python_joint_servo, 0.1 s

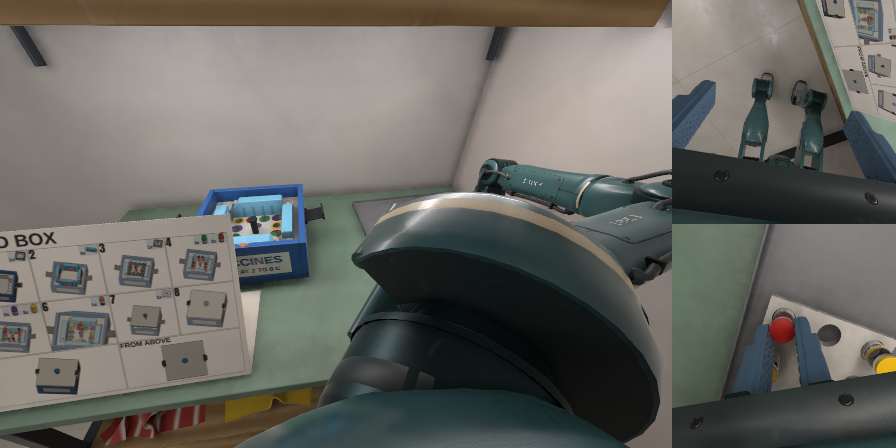R joints 90 133 -106 83 -79 81 -126, 31 -665 852, 4 18 -98, 96 -28 -1, 19. L joints 114 22 -78 76 108 -115 60, 469 103 1190, 0 0 -100, 0 -100 0, 110. Torso joints 368. Base. Head -59 38. Camera 74 -74 1309, 41 -68 -61, -86 -51 0
right.servo_j([1.571, 2.322, -1.850, 1.454, -1.387, 1.411, -2.194])
right.gripper.move(0.019)
left.servo_j([1.991, 0.384, -1.369, 1.319, 1.888, -2.000, 1.045])
left.gripper.move(0.110)
torso.move(0.368)
base.move(0.000, 0.000, 0.000)
head.move(-1.031, 0.660)

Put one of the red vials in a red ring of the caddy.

right.servo_j([1.567, 2.324, -1.843, 1.456, -1.385, 1.415, -2.193])
right.gripper.move(0.011)
